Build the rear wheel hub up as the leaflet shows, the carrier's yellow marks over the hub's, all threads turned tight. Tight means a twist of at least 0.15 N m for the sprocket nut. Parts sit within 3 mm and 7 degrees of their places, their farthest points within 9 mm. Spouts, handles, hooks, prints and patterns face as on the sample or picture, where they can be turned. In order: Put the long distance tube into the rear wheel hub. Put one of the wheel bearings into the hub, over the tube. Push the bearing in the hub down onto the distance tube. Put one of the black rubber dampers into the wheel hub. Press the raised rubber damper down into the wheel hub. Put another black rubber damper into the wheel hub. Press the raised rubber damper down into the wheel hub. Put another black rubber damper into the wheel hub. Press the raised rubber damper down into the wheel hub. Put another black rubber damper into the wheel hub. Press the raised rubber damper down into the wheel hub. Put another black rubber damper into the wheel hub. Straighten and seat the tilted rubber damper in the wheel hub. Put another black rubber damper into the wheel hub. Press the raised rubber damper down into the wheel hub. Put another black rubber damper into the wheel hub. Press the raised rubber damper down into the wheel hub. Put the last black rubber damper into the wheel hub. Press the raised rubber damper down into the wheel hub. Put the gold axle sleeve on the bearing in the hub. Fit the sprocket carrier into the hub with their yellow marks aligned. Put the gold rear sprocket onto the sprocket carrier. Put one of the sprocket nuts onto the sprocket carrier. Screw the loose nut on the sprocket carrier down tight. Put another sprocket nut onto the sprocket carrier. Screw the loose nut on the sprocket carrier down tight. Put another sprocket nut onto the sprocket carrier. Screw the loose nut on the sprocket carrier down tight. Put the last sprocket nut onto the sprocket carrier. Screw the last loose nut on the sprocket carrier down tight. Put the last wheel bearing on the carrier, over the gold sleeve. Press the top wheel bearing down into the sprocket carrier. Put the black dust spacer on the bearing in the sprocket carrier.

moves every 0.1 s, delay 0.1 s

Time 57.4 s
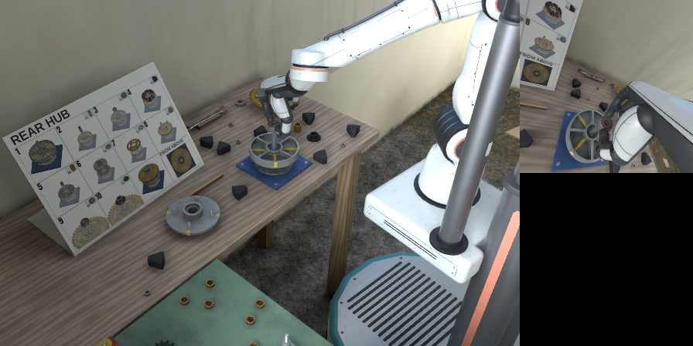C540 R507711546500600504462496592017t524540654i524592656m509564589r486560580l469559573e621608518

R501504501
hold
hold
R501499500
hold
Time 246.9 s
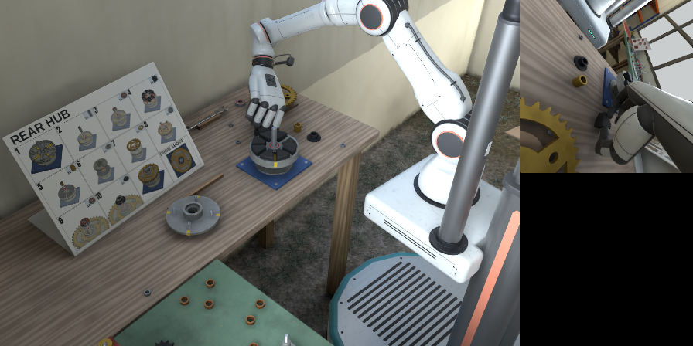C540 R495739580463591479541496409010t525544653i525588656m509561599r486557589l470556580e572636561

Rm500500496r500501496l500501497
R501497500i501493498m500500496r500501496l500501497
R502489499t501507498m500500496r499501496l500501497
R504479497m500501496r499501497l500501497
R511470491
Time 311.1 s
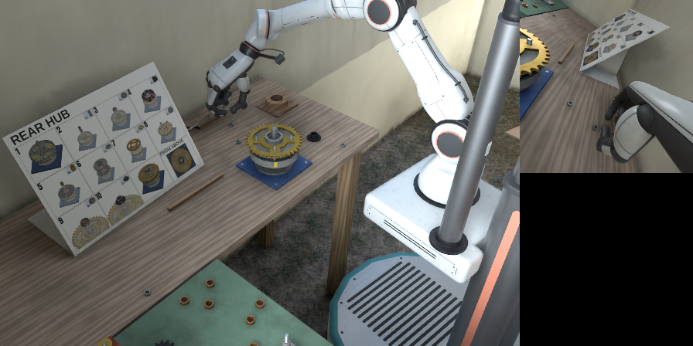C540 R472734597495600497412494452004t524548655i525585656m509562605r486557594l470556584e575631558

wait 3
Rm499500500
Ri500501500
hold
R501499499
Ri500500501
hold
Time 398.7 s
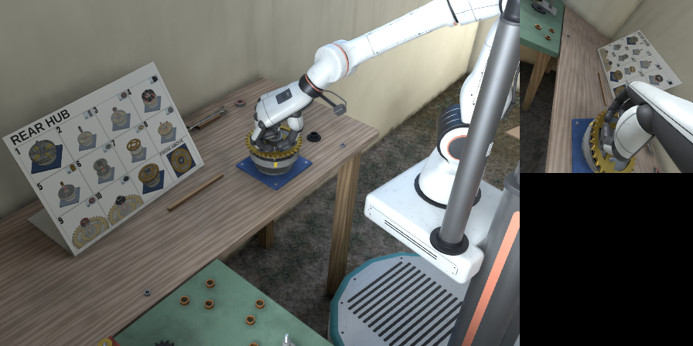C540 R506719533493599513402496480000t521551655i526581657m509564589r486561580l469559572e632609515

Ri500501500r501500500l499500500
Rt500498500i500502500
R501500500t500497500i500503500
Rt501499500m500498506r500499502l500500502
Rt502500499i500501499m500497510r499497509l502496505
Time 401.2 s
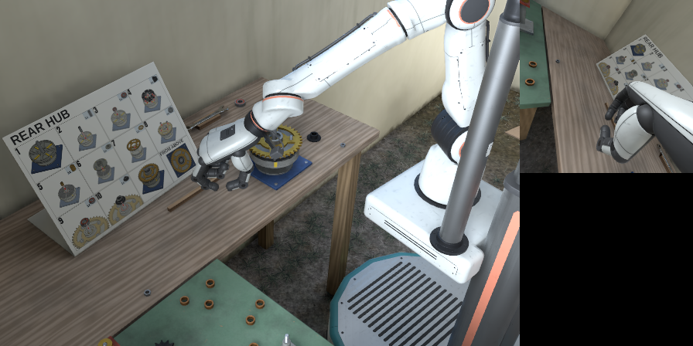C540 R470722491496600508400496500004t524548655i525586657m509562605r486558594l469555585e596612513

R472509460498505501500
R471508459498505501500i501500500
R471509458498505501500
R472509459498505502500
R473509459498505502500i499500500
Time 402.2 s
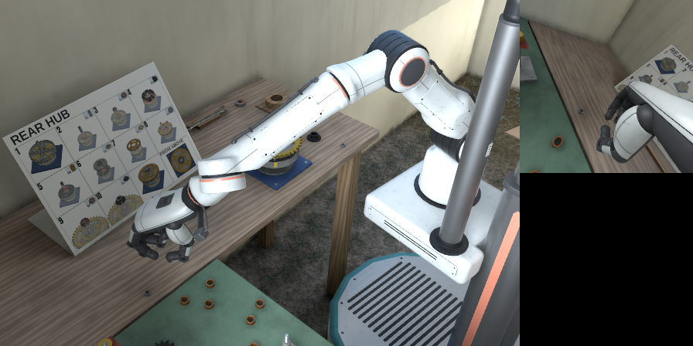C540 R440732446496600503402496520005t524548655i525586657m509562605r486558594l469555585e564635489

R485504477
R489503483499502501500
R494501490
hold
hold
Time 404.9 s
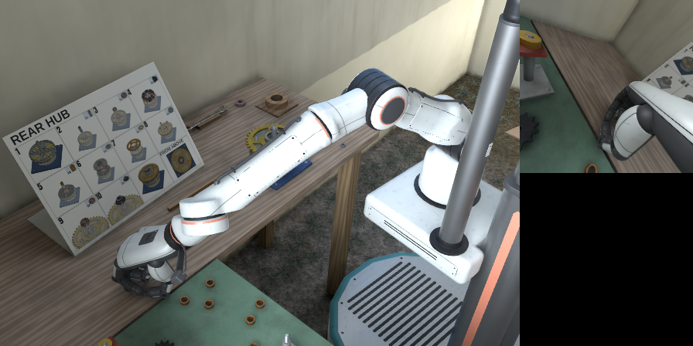C540 R434743435496600502403496523000t524552655i526581658m509562605r486558594l469555585e556648481

Rt501502498i501496497m500500498r500500498l501501498
Rt501505496i501495496m500500495r500500496l501501496
Rr500500496
Rt501507497i501494497m500500495r500500496l501501496
Rm500500496r500500496l501501497
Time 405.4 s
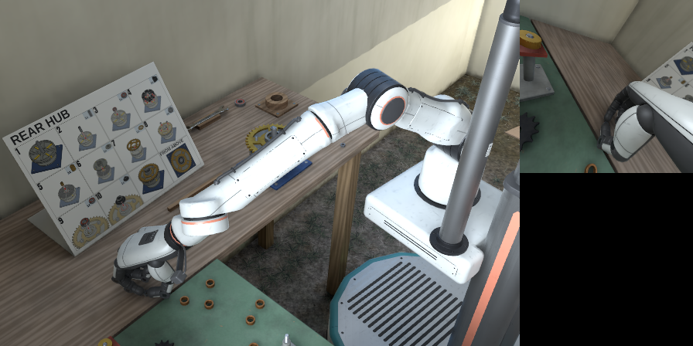C540 R434743435496600502403496523000t525552655i526580657m509562600r486558589l470556580e556648481

Rm500500496r500501496l501501497
Rm500500496r500501496l500501497
R501498502m500500496r500501496l500501497
R505494508500501501500m500500496r500501496l500501497
R509489516500504501500m500500496r499501496l500501497
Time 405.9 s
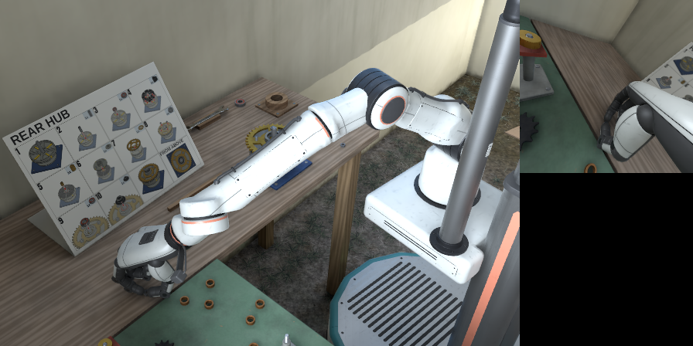C540 R435742436495600502403495523000t525552655i526580657m509562593r486559583l470558575e557646482

R516486528500508500500
R521487538500510499500m500502498r499502498l500501498
R525487543500512499500
R526487545500513499500
R525487545500513499500
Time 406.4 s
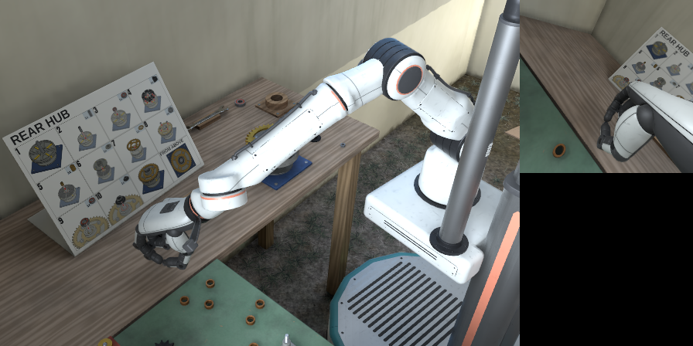C540 R446735456495600502409495542000t525552655i526580657m509564590r485560580l469560572e566632490

R525487545501513499500
R526487547501514499500
R526487547501514499500
R525487546501513499500
R526487546501513499500
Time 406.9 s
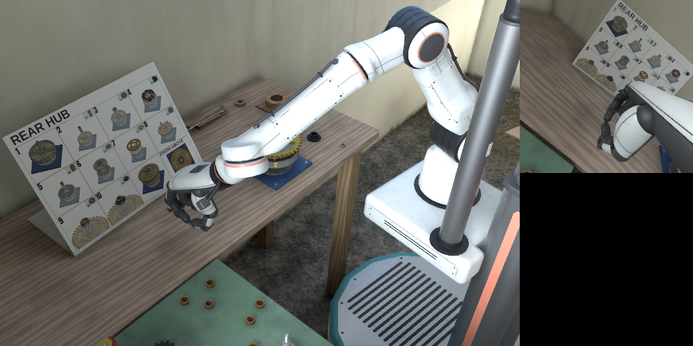C540 R459728481495600502422495563000t525552655i526580657m509564590r485561580l469560572e578621500

R526487546501513499500
R525487546501514498500
R525487545501514498500
R526487546501513499500
R526487546501513499500
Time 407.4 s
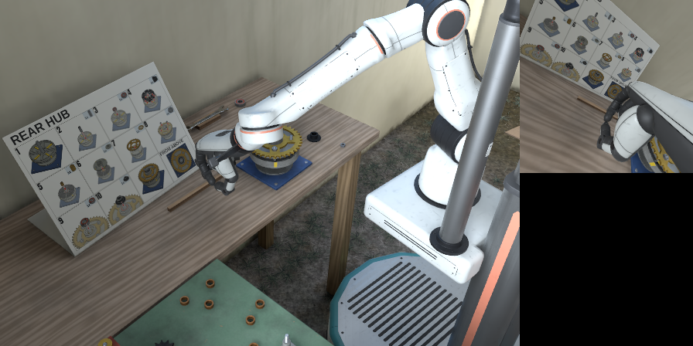C540 R472721506496600503440495580000t525552655i526580657m509564590r485561580l469560572e589614508

R525487546501514499500
R525488545501513499500
R525488544501513499500
R525488544501513499500
R524489542501512499500
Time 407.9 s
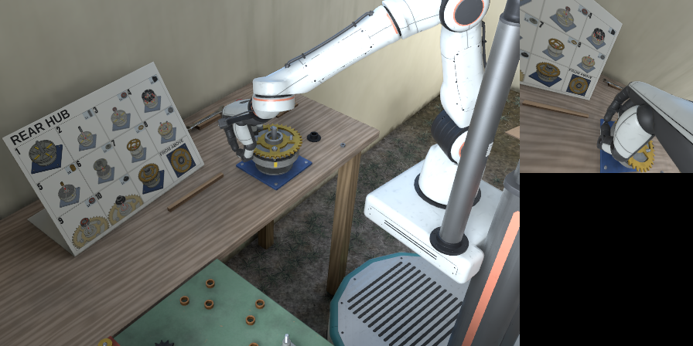C540 R486714530498600504461496592000t525552655i526580657m509564590r485561580l469560572e600611515

R520492536501511499500
R517494531501509499500
R512498522501506499500
R509501515501505499500
R505502508
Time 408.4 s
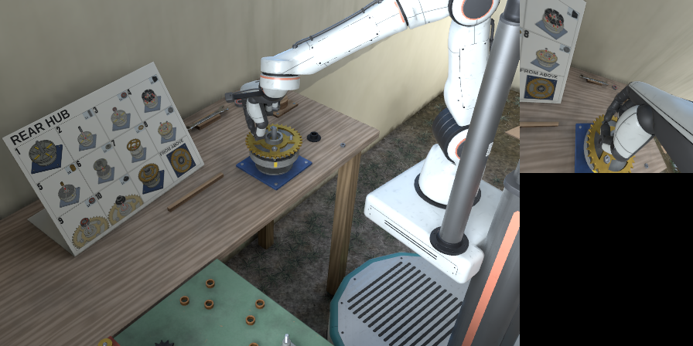C540 R494712545499600504475496597000t525552655i526580657m509564590r485561580l469560572e604610517

hold
hold
hold
R501502500
R501506500
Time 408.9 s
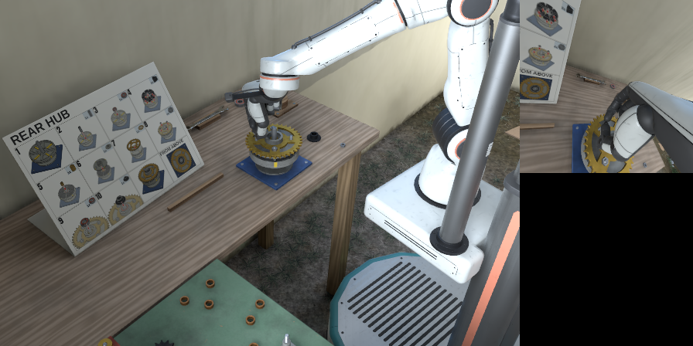C540 R494713545499600505476495597000t525552655i526580657m509564590r485561580l469560572e603610517

R500507500
R500506501
R501505501
R501504501
R500501500
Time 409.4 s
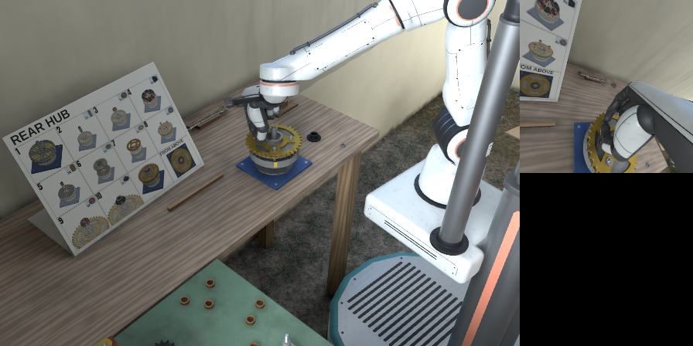C540 R494717546500600505476495597000t525552655i526580657m509564590r485561580l469560572e602610517

R500500499
R501500499
R502500500
hold
R502500501
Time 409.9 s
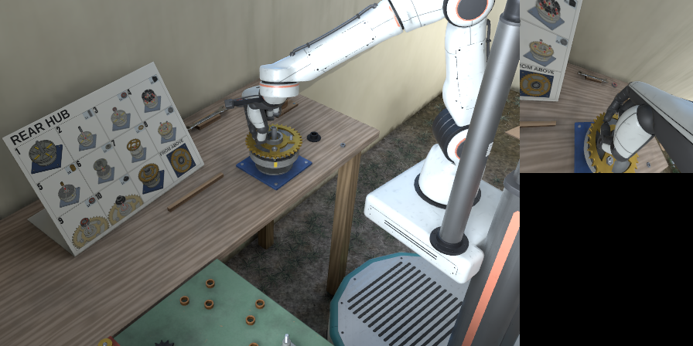C540 R494717545499600505476495597000t525552655i526580657m509564590r485561580l469560572e602610517

R501500502
hold
R500500501
R499501501
R500501500
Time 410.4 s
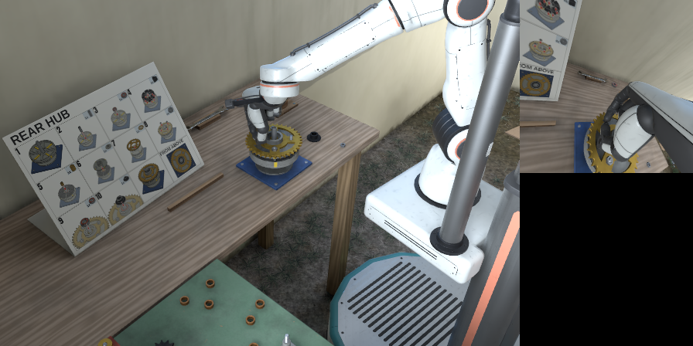C540 R494717545499600505476495597000t524552655i526580657m509564590r485561580l469560572e601610517

hold
R501501500
R501501501
hold
R501500501
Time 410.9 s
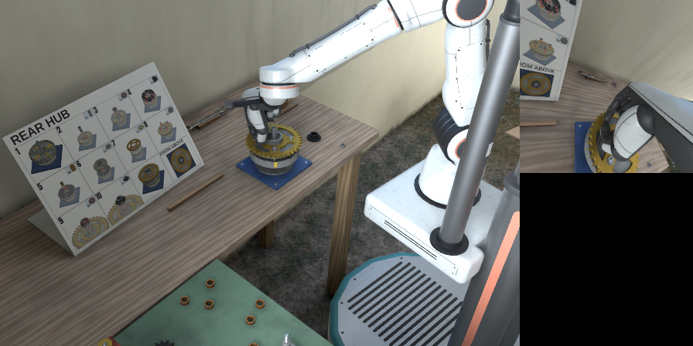C540 R494718545500600505476495597000t524552655i526580657m509564590r485561580l469560572e601610517

hold
hold
Rt501505497i500496498m500500499
Rt500502499i500499499m500500499
Rt500499500i500501500m500500501
Rt500499500i500502500m500500501
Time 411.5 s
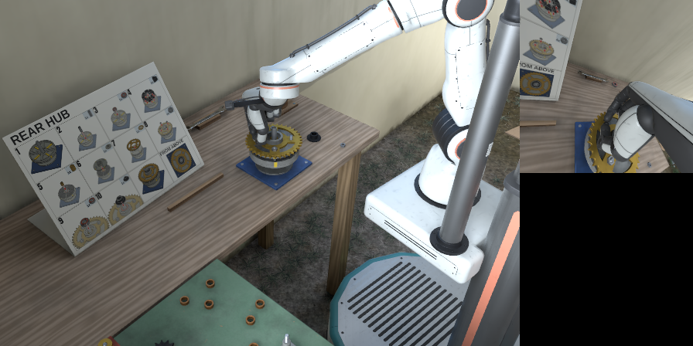C540 R494718545499600505476495597000t524551655i526580657m509564589r485561580l469560572e601610517

Rt500498500i500503500
Rt500498500i500503500m500500501r500500501l500500501
Rm500499502r500499502l500499502
Rm500499507r500498506
R502500500t500501500i499501500m500498510l501498504
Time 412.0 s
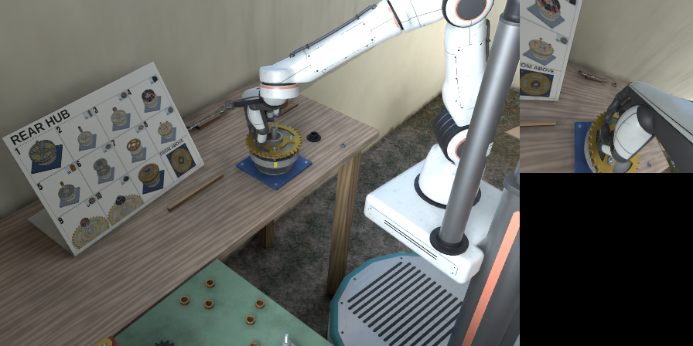C540 R494718546499600505476495597004t524549655i526584657m509563592r486560581l468559574e601610517

R505501501501500497500t500501500m500499510r501496506l501497508
R508502501503500493500m500500507r501497505
R509502500504501491500r500498504l500500504
R508502500503501492500m500500503r500500503l501500502
R505501500502500495500l501500502
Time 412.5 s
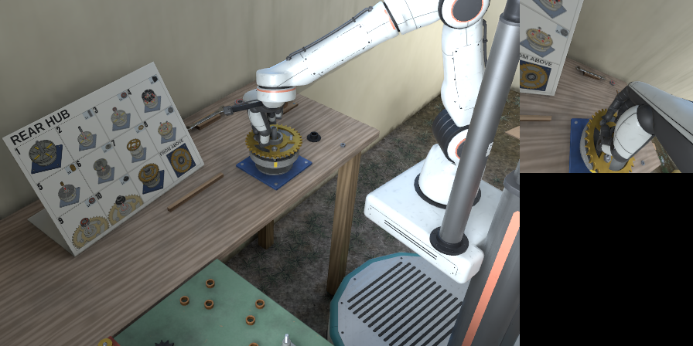C540 R497719546509599509476493597003t524549655i525585657m509562604r486555590l469556582e597611516

Rr500501502
Rr500501502l500499502
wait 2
Rr499501501
R502500501
hold
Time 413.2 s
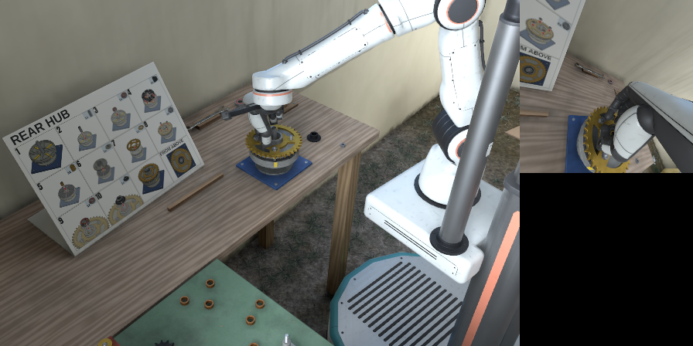C540 R498719546512599510475493597002t524550655i525585657m509561605r486557593l469555585e597611516

hold
hold
R500500504t500499499
R497500507
R487501504
R479502497
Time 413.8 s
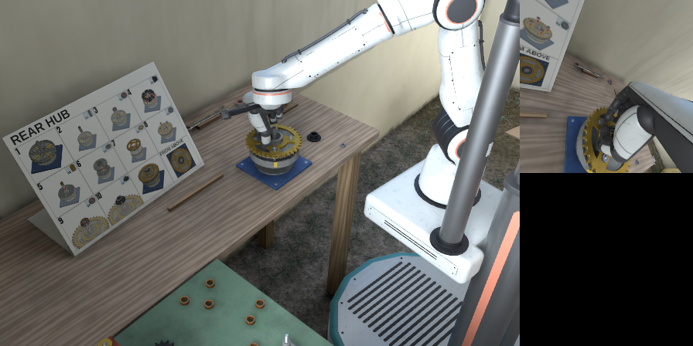C540 R498719547512599510476493597004t525548654i525585657m509561605r486557594l469555585e596611517

R484502490t502503500
R498502489t502505499
R515499494i500499500
R524498502t501503499i501496499m500500499r500500498l501501498
R517496510t501505498i501494497m500499495r500500496l501501496
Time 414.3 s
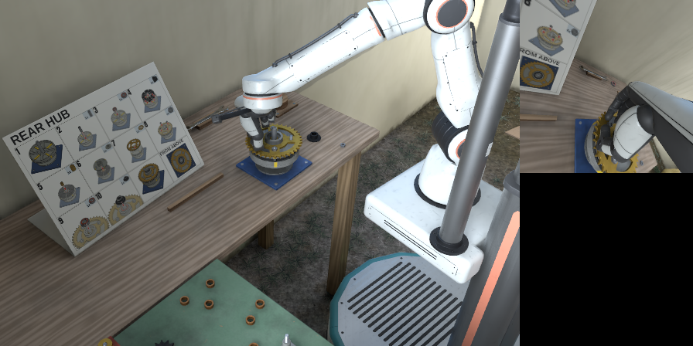C540 R495720544512599511475493597003t524550654i525586657m509562605r486557594l469555585e595612516

R503497513t501506498i501491496r500500496
R487499507t499497501i499502501m500501502r500500502l500499502
R478502499t500498502m500500503r500500503l500500503
R482503491i499505502m500500503r500500503
R497503488t505504500m499501502l501500501
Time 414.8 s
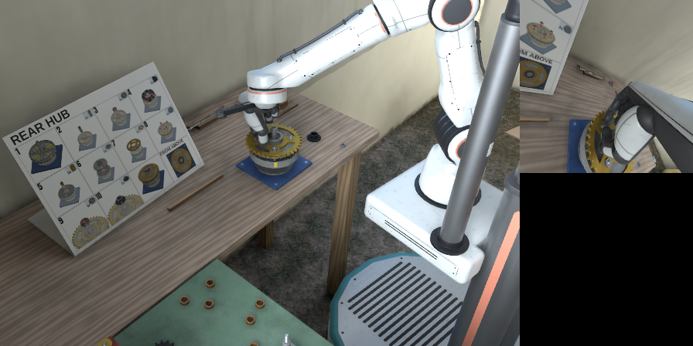C540 R492719546512599510475493597005t522546655i525583656m509561604r486557593l469556584e591613516

R515499494
R524497502m500501501
R516495511
R502496514t499500500
R486499508
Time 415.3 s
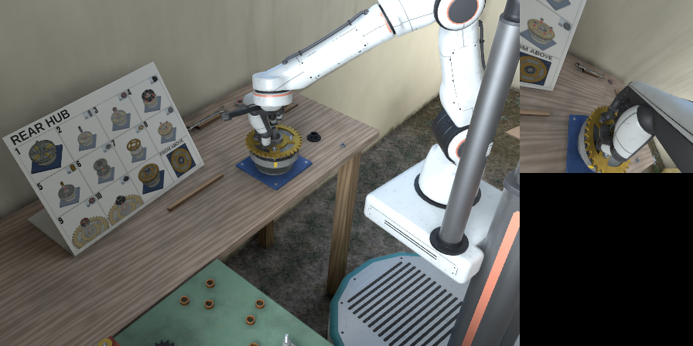C540 R498719547512599510475493597003t526549655i525585657m509562605r486557594l470555585e597611517

R478502498
R484503490t503503498
R498503487t505506498
R515499492
R524495502t500501500
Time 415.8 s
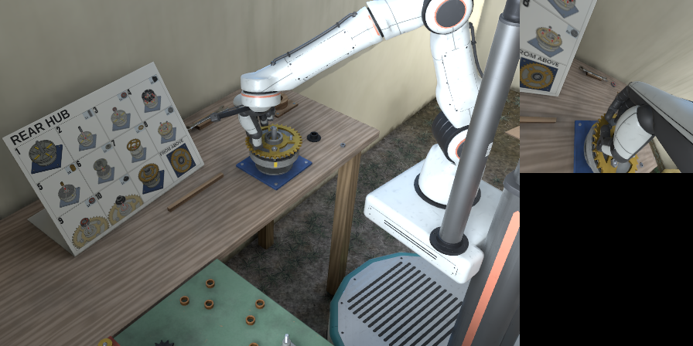C540 R493720544513599511475493597003t525550654i525585657m509562605r486557594l470555585e593612516

R517496511t499499501
R502498515
R485500509
R478503499
R484503490t503504498
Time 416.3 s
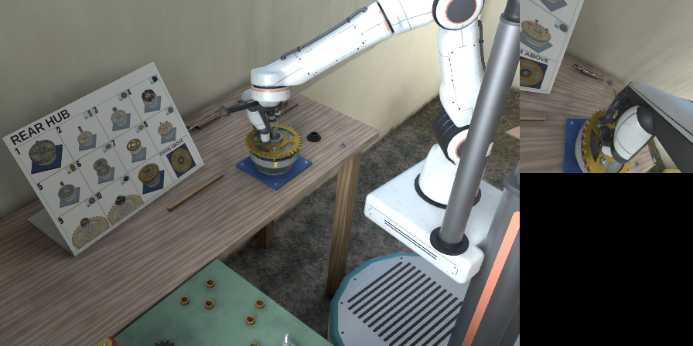C540 R495719548512599510475493597008t520544656i525585657m509562605r486557594l470555585e593613516

R498502486t505507498
R515499492
R524496502t501501500
R517497511t500499500
R502498515i500498500
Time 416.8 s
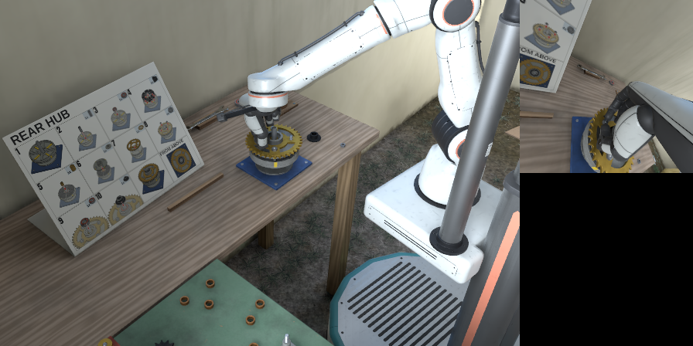C540 R497719545512599511475493597002t525551654i525585657m509562605r486557594l470555585e596612516

R485500510i500499500
R477503499
R483503489
R497502486t507507499
R515499492
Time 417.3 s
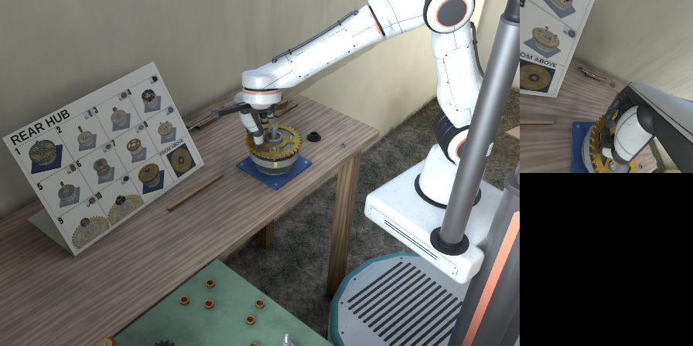C540 R492720545513599510475493597004t524548655i525584657m509562605r486557594l470555585e591613516

R524496502t500501500
R518496511t499499500
R502498515
R486501509
R478503499
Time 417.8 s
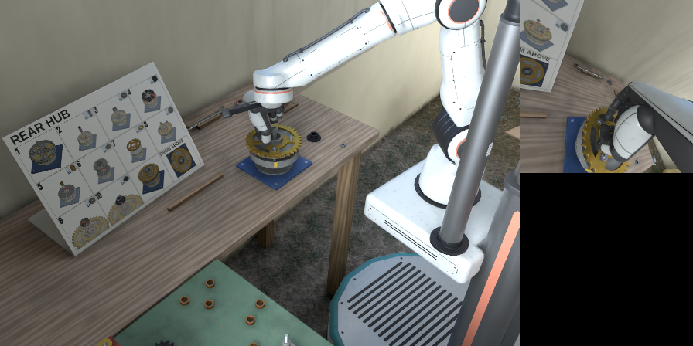C540 R497718548512599510475493597005t523547655i525584657m509562605r486557594l470555585e595612517

R483503489
R497502486t506507499
R515499492t502503499
R524496502
R517496511t499499500
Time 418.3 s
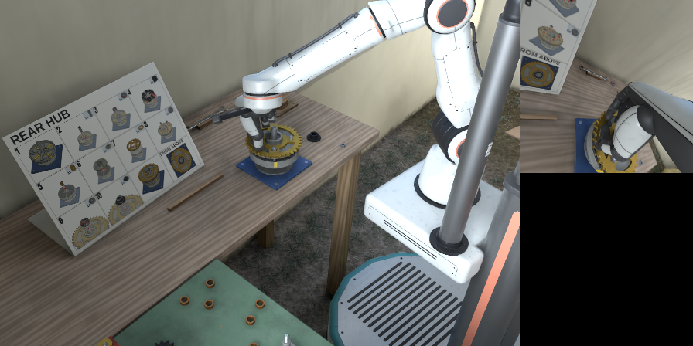C540 R494719544512599511475493597003t525550655i525586657m509562606r486557594l470555585e593612516

R502498515
R486501509
R478503499
R483503490t504504499
R497502486t507506499
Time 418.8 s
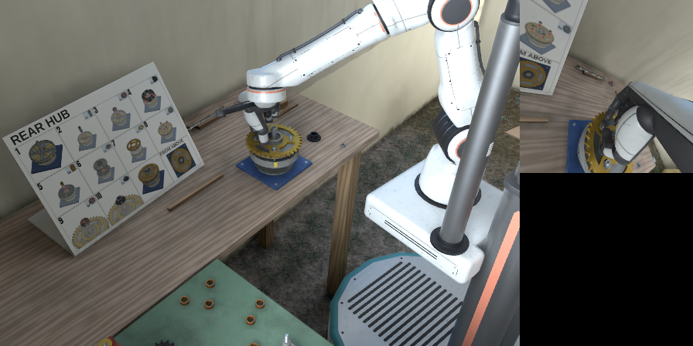C540 R492719547512599510475493597008t521544656i525584657m509562605r486557594l470555585e591613516

R515499491t503504499
R524496501t501500500
R518496511t499499500
R502498516t499499500
R485501510
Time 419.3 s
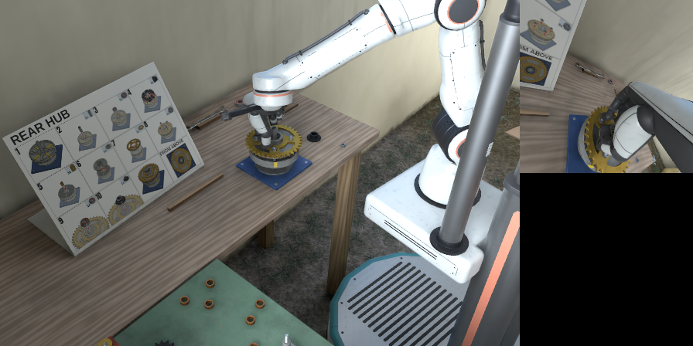C540 R498719547512599510475493597003t526549655i525584657m509562605r486557594l470555585e597611517

R478503499
R484503489t504504499
R497502486t506507499
R515499492
R524496502t501501500
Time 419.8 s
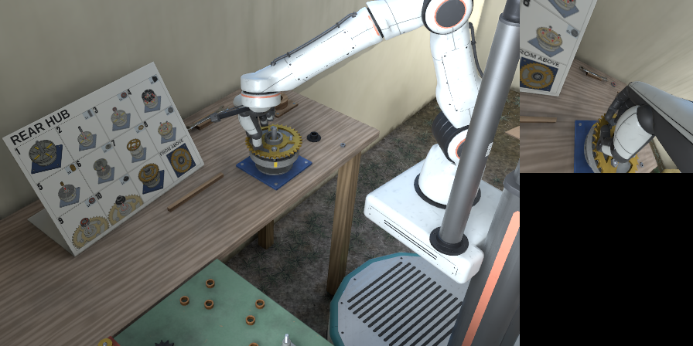C540 R493720544513599511475493597002t525550655i525584657m509562605r486557594l470555585e593612516

R517496511t499499500
R501498515
R486501509
R478503499
R483503490t504504499
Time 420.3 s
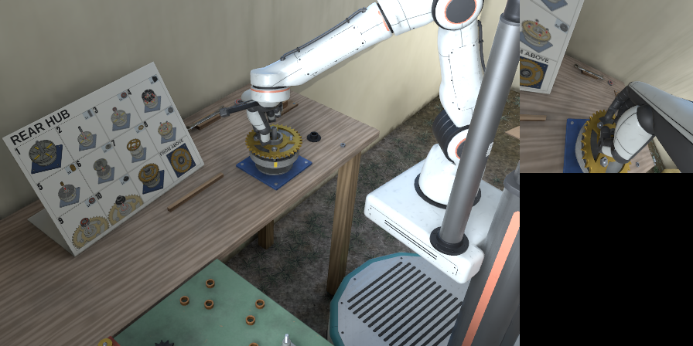C540 R495719548513599510475493597007t519545656i525584657m509562605r486557594l470555585e592613516

R497502486t506507498
R515499491t503504499
R525496502t501501500
R518497511t500499500
R501498515t499499500
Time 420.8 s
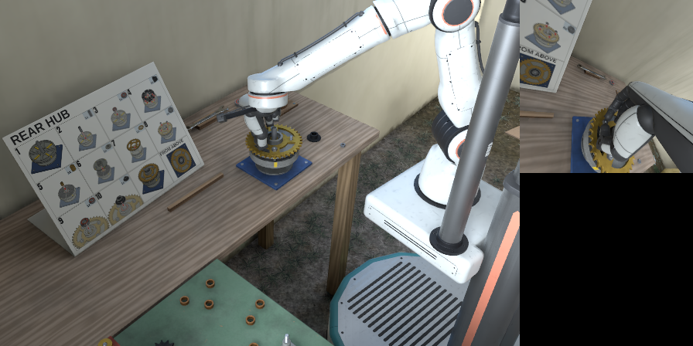C540 R498719545512599510475493597002t525551655i525585657m509562605r486557594l470555585e597611516

R485501509
R478503499
R483503490
R497502486t506506499
R515499492t503504499
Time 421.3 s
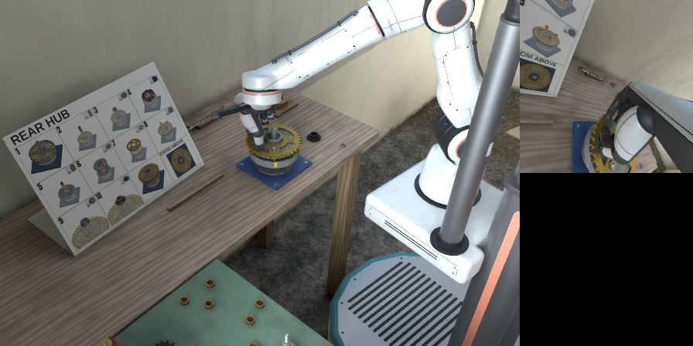C540 R492720545513599510475493597003t524549655i525584657m509562605r486557594l470555585e591613516

R525497500
R520497503t499500500
Rt499499500
hold
hold
